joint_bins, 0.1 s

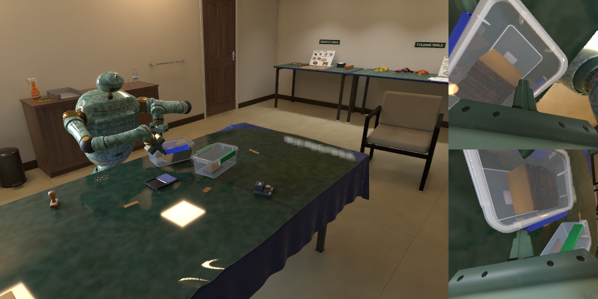R joints 95 15 -70 74 -107 84 -142, 610 58 101, -5 64 -76, 17 76 63, 0. L joints 107 37 -78 117 136 -123 51, 476 128 116, 0 -1 -100, -96 -29 0, 0. Torso joints 149. Base. Camera 2023 -918 800, -64 67 -38, 73 68 -1

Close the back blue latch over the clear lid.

128 128 128 129 128 128 129 0 128 128 128 128 128 128 128 1 128 128 128 128
